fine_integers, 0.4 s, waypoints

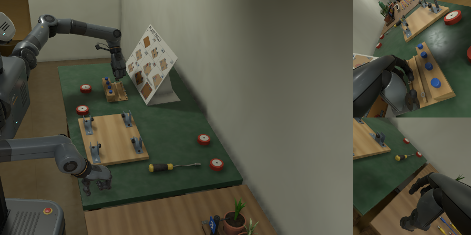R 491 -371 944, 1 0 -100, 87 49 0, 37, tips 17 9 123, 27 83 125, 6 44 75, -13 40 66. L 467 551 852, 0 1 -100, -44 90 0, 10, tips 17 -27 108, 26 -64 109, 6 -44 74, -13 -40 67. Base. Camera 644 -1416 2022, 7 81 -58, 100 -2 9
49134,-37068,94361,15771,27091,13,3741,1710,945,12340,2684,8298,12507,560,4374,7467,-1310,4008,6632,46734,55074,85233,-7130,30535,85,1044,1714,-2732,10803,2555,-6435,10881,560,-4418,7436,-1309,-3999,6654,0,0,0

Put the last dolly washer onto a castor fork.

49127,-37130,94307,15772,27098,12,3767,1701,957,12341,2654,8282,12505,560,4375,7479,-1334,4048,6599,46481,56086,84818,-6798,30628,208,1052,1721,-2665,10807,2578,-6423,10882,560,-4420,7447,-1326,-3998,6665,1,1,-3
